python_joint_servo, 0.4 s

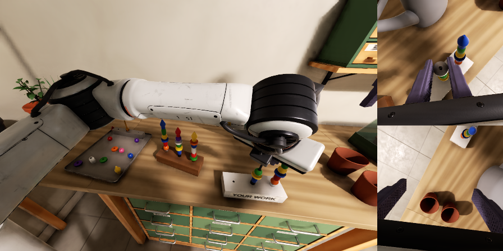R joints 155 55 -125 84 -58 115 -85, 392 -387 327, 0 0 -100, 94 34 0, 128. L joints 102 -1 -82 102 -112 79 67, 416 -181 172, 47 -40 -79, -65 -76 0, 27. Torso joints 307. Base. Head 6 35. Camera 158 9 443, 81 9 -57, 10 -99 0
right.servo_j([2.708, 0.952, -2.186, 1.463, -1.011, 2.000, -1.481])
right.gripper.move(0.128)
left.servo_j([1.772, -0.021, -1.432, 1.787, -1.948, 1.375, 1.162])
left.gripper.move(0.027)
torso.move(0.307)
base.move(0.000, 0.000, 0.000)
head.move(0.104, 0.611)

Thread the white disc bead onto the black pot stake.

left.servo_j([1.720, -0.022, -1.491, 1.812, -2.018, 1.342, 1.201])
left.gripper.move(0.000)
